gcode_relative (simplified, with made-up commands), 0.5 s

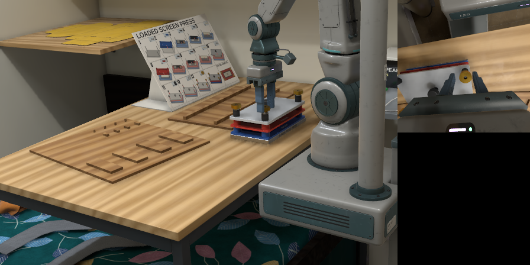R 328 -95 949, 1 1 -100, 6 100 1, 41. Base. Camera -540 1341 1461, 58 -75 -33, -80 -59 -7

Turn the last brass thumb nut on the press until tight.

G91 G1 X0.1 Y3.4 Z-0.1 A-0.2 B0.1 C33.4 S41.1
